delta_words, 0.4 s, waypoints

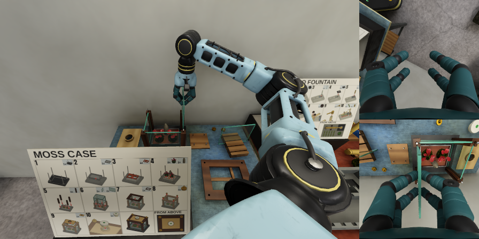R 17 340 473, -5 100 5, -100 -5 -2, 0, tips 19 -6 130, 19 7 130, -19 7 131, -19 -6 131. L -550 404 -23, 0 100 0, -84 0 -55, 36, tips 19 26 131, 19 -26 131, -19 -26 131, -19 26 131. Base. Head -39 44. Camera 657, 0 70 72, 100 0 0

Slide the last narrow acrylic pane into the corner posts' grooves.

R right 1 down 13 tipaway 0t500521487i500466475m500464471r500535473 L right 0t500500500i500500500m500500500r500500500
